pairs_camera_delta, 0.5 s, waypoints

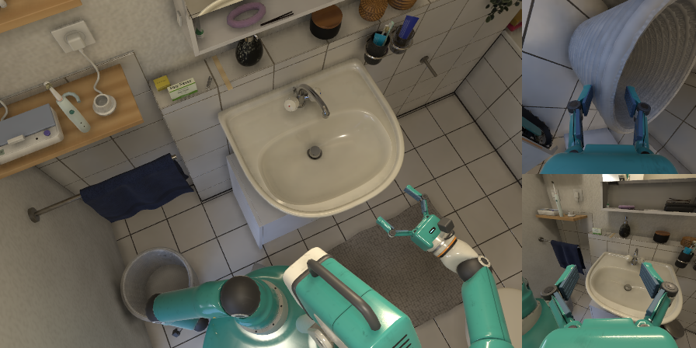R 320 70 1022, -71 -63 31, 70 -69 20, 96. L -334 551 1767, -44 0 90, -68 -65 -34, 54. Camera 2135, 0 -35 -94

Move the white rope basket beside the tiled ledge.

L: position x=+1 y=+0 z=+0 grip=-39
